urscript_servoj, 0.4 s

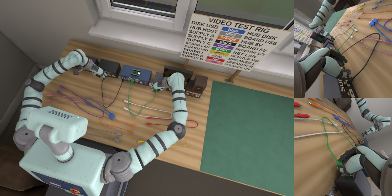R joints 86 67 -59 64 157 -99 -61, 633 -280 796, 10 9 -99, -21 98 6, 8, tips 13 29 104, 20 50 105, 6 51 105. L joints 91 51 -50 85 128 -88 -16, 609 79 850, 6 0 -100, 0 100 0, 21, tips 13 -22 104, 20 -55 105, 6 -56 105. Torso joints 91. Base. Camera 174 -351 1792, 36 11 -93, 26 -97 -1
servoj([1.4972, 1.1607, -1.0217, 1.1137, 2.7367, -1.7235, -1.0632]) # right
rq_move(229) # right
set_thumb([0.013, 0.029, 0.104]) # right
set_index([0.020, 0.050, 0.105]) # right
set_middle([0.006, 0.051, 0.105]) # right
servoj([1.5860, 0.8973, -0.8643, 1.4812, 2.2373, -1.5312, -0.2723]) # left
rq_move(190) # left
set_thumb([0.013, -0.022, 0.104]) # left
set_index([0.020, -0.055, 0.105]) # left
set_middle([0.006, -0.056, 0.105]) # left
set_torso([0.091])
set_base([0.000, 0.000, 0.0000])

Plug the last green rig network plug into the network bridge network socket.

servoj([1.4883, 1.1234, -0.9744, 1.0511, 2.7214, -1.7757, -1.0541]) # right
rq_move(255) # right
set_thumb([0.012, 0.047, 0.097]) # right
set_index([0.018, 0.042, 0.102]) # right
set_middle([0.005, 0.040, 0.100]) # right
servoj([1.5846, 0.8950, -0.8648, 1.4771, 2.2368, -1.5310, -0.2753]) # left
set_thumb([0.013, -0.023, 0.104]) # left
set_index([0.021, -0.056, 0.105]) # left
